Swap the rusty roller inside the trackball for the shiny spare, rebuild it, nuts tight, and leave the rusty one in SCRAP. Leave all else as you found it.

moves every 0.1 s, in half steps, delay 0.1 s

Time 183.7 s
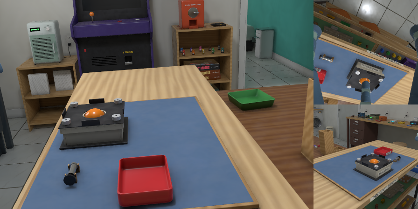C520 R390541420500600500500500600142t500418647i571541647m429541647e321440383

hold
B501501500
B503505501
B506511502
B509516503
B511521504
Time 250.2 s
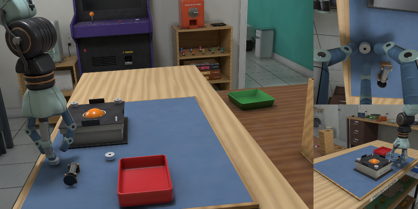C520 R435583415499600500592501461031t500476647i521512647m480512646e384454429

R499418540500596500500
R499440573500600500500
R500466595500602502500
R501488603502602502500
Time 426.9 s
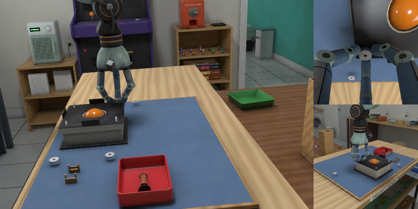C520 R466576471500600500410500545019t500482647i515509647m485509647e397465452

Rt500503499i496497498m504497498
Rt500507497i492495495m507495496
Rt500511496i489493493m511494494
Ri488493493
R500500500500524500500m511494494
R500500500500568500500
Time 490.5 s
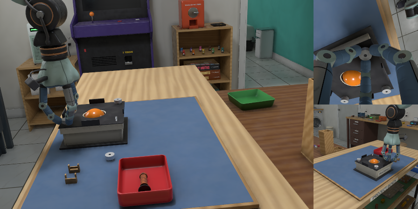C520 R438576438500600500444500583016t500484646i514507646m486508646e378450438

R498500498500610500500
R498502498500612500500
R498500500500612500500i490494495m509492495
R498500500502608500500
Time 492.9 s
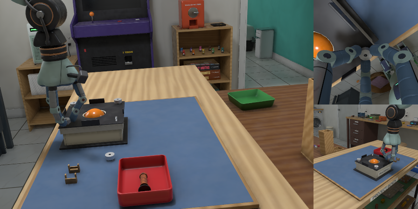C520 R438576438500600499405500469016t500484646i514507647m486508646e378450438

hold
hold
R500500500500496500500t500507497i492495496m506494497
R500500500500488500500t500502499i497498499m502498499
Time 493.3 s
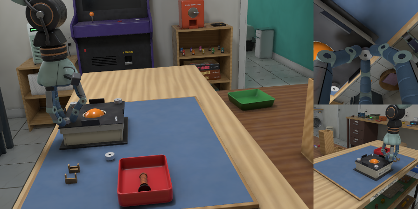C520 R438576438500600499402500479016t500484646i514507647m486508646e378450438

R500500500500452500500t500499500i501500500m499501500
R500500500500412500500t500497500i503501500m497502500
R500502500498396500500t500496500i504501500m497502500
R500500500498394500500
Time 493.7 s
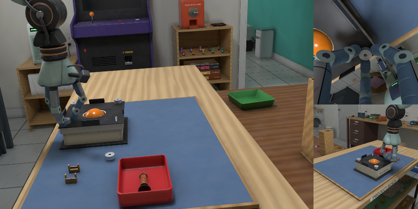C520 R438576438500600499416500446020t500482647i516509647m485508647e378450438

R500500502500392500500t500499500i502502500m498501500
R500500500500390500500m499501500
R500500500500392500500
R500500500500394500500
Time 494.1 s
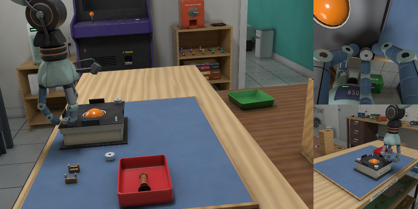C520 R438576438501600499482499402026t500479647i519510647m482510647e378450438

R500500500498394500500
R500500500498392502500t500499500
R500500500498392502500
R500500500500394500500
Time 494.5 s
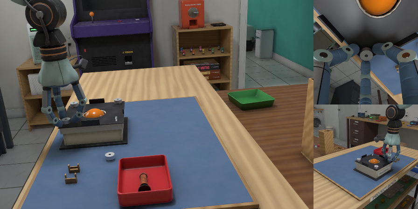C520 R438576438500600499559499419026t500479647i519511647m482510647e378450438

R500500500500394500500
R500500500500394500500
R500500500498392500500
R500500500498392500500
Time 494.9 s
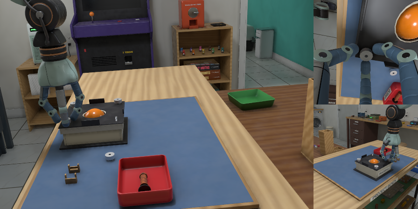C520 R438576438501600499599499487027t500478647i519511647m482510647e378450438

R500500500498392502500
R500500500500394502500
R500500500500392500500
R500500500498392500500
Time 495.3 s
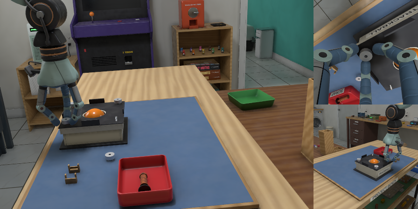C520 R438576438500600499577500564027t500478647i519511647m482510647e378450438

R500500500498394500500
R500500500500394500500
R500500500500392500500
R500500500498392500500
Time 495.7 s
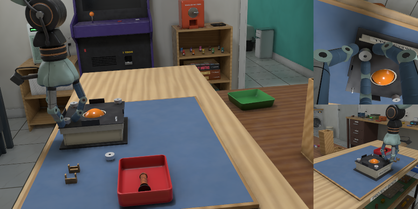C520 R438576438501600500506500600027t500478647i519511647m482510647e378450438

R500500500498392500500
R500500500498400500500
R500500500500440500500
R500500500500478500500
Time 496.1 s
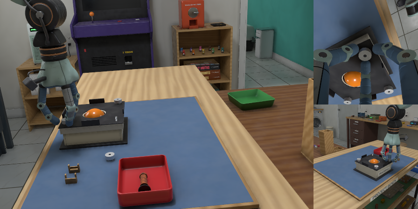C520 R438576438501600499433501575027t500478647i519511647m482510647e378450438

hold
hold
R502500500
hold
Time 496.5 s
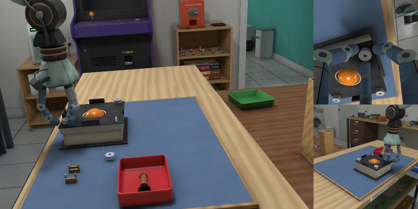C520 R438576438501600499426501568027t500478647i519511647m482510647e378450438

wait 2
Rt500505500i495497500m505498500
hold
Rt500505500i495497500m505497500
Ri494497500m502498500
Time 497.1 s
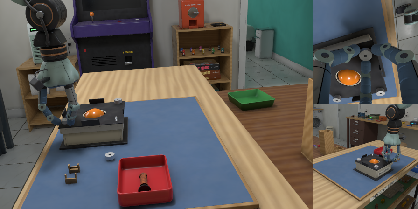C520 R438576438501600499427501568020t500482647i516509647m485509647e378450438

Rt500502499i496498498m503498498
Rt500506497i492496495m508496496
Rt500507497i491495495m509495495
hold
R500498500500524500500i492496496
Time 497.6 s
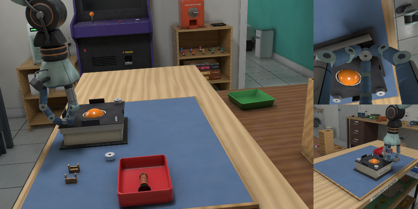C520 R438576438501600499427501568017t500483647i514508647m486508647e378450438

R500500500500568500500
R500500500502598500500
R500498500502606500500
R500500500500608500500t500507497i490495495m509494496
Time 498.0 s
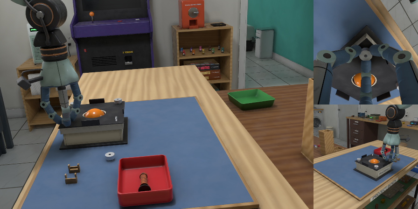C520 R438576438501600499471501596017t500483647i514507647m486509646e378450438

R500500500500610500500t500508496i488495494m510493495
R500500500502610500500m510493494
R500500500502608500500
R500500500500608500500
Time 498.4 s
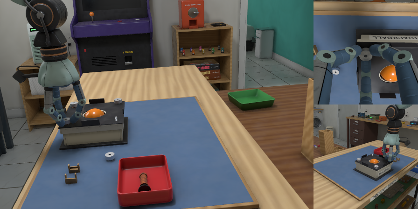C520 R438576438500600499551500586016t500484646i514507647m487508646e378450438

R500500500500608500500
R500498500500608500500
R500500500502610498500
R500500500502610498500
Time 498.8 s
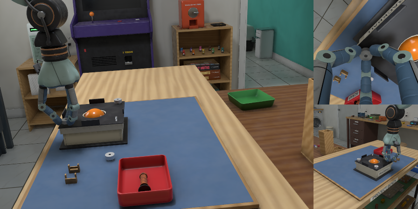C520 R438576438500600499598500522016t500483646i514507647m487508646e378450438

R500498500500608500500
R500500500500608500500
R500500500502606500500
R500498500502608500500
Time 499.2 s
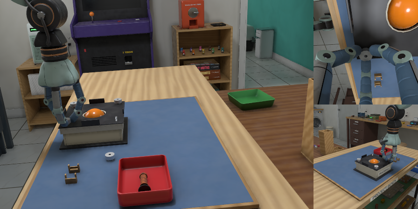C520 R438576438500600499583499444016t500484646i514507647m486508646e378450438

R500500500500610500500
R500500500500608498500
R500500500500606498500
R500500500500608500500
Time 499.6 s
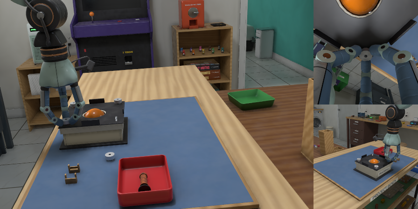C520 R438576438501600499515499401016t500484646i514507647m486508646e378450438

R500500500502608500500
R500500500502608500500
R500500500500608500500i487495494m510492495
R500500500500610500500
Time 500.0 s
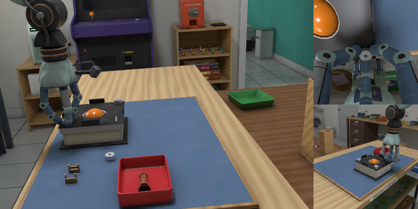C520 R438576438500600500438500421016t500484646i514507647m486508646e378450438

R500500500500610500500
R500500500500582500500
R500500500500540500500
Rt500507497i490496495m509494495
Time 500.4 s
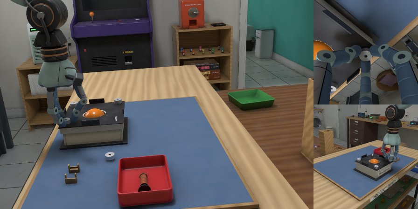C520 R438576438500600499403500478016t500484646i514508647m486508647e379450438

Rt500505498i491497496m507495496
hold
Rt500503499i496498498m504497498
R500500500500496500500t500501500i500499500m501500500
R500500500500472500500t500498500i502501500m498501500
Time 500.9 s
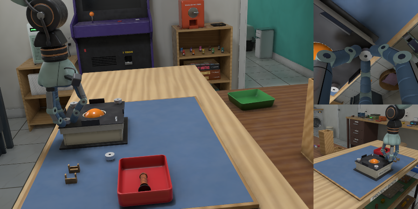C520 R438576438500600499402500479017t500483647i514508647m485508647e379450438

R500500500500430500500t500496500i503502500m497502500
R500500500498402500500
R500500500498394500500t500499500
R500500500500392500500t500499500i502501500m498501500
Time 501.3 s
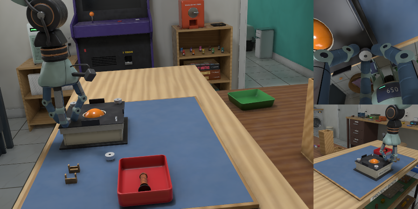C520 R438576438500600499428499430024t500479647i517510647m483510647e378450438

R500500500500392500500m499501500
R500500500500392500500
R500500500500392500500
R500500500500392500500
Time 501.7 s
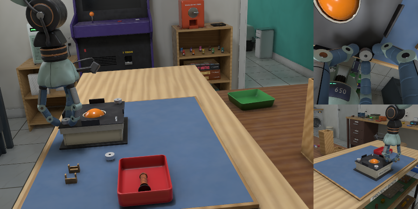C520 R438576438501600499501499400026t500479647i518510647m482511647e378450438

R500500500498392500500
R500500500498392500500
R500500500498392502500
R500500500500394502500
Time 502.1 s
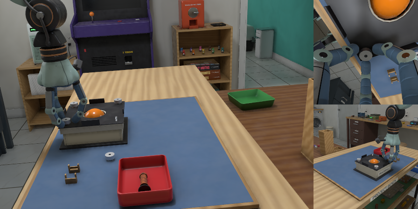C520 R438576438501600499574499433026t500479647i518511647m482511647e378450438

R500500500500394500500
R500500500500392500500
R500500500498392500500
R502500500498392500500
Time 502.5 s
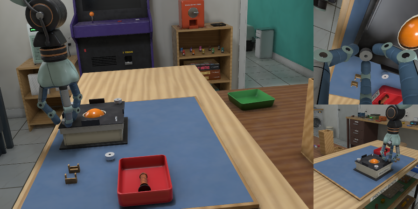C520 R438576438501600499600500507026t500479647i518511647m482511647e378450438

R500500500498392502500
R500500500500392502500
R500500500500394500500
R500500500498392500500
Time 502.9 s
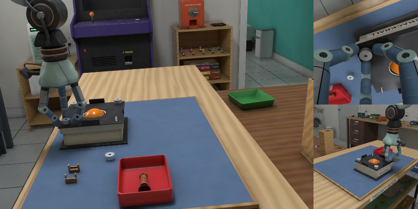C520 R438576438500600500563500578026t500479647i518511647m482511647e378450438

R500500500498392500500
R500500500500394500500
R500500500500394500500
R500500500498392500500
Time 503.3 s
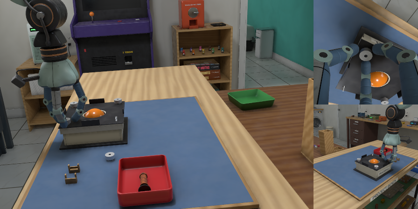C520 R438576438501600500487501599026t500479647i518511647m482511647e378450438

R500500500498392500500
R500500500500418500500
R500500500500460500500
hold
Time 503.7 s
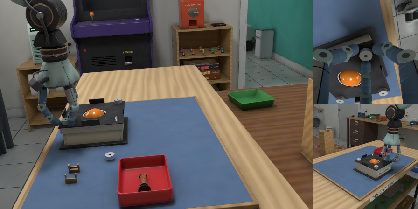C520 R438576438501600499428501569026t500479647i518511647m482511647e378450438

hold
Rt500505500i495497500m505497500
hold
Rt500505500i495497500m505497500
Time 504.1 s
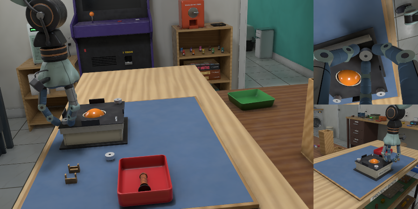C520 R438576438501600499427501568022t500481647i517509647m484510647e378450438

Ri498499500m505497500
Rt500503499i495497498m504497498
Rt500506497i491495495m508495495
R500500500500508500500i490495495m508495495
R500500500500546500500t500506497
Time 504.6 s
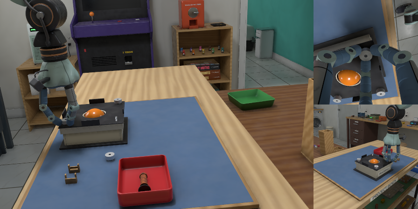C520 R438576438501600499427501569017t500483647i514508647m486508647e378450438

R500500500500586500500
R500500500502604500500t500506497m508495495
R500500500502608500500t500507497i489495495m510494495
R500498500500608500500t500508496i488495494m510494494
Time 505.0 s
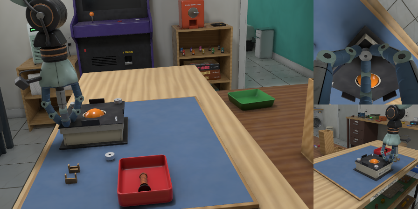C520 R438576438500600499482501598016t500484646i515508647m486508647e378450438

R500498500500608500500i488494493m511493494
R500500500502608500500
R500498500502608500500i488495494
R500498500500606500500
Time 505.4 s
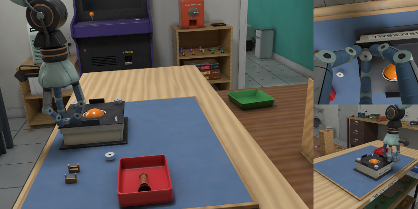C520 R438577438500600500560500580016t500484646i514507647m486508647e379450438

R500498500500608500500
R500498500500610498500
R500498500500608498500
R500498500502608500500
